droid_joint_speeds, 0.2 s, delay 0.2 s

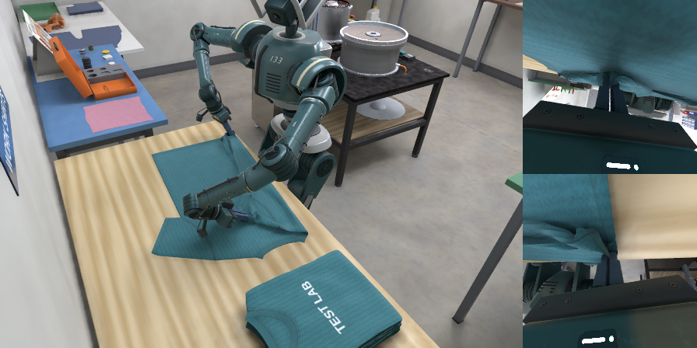R joints 75 73 -126 134 -103 58 -124, 157 -242 830, -37 19 -91, -1 -98 -21, 2. L joints 67 33 -104 61 111 -107 28, 354 266 831, -81 0 -58, -1 -100 0, 5. Torso joints 444. Base. Camera 789 1113 1751, -40 -68 -61, -87 49 2

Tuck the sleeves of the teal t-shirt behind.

[0.00, 0.00, 0.00, 0.00, 0.00, 0.00, 0.00, 0.87, 0.00, 0.00, 0.00, 0.00, 0.00, 0.00, 0.00, 0.94, 0.000, 0.000, 0.000, 0.00]
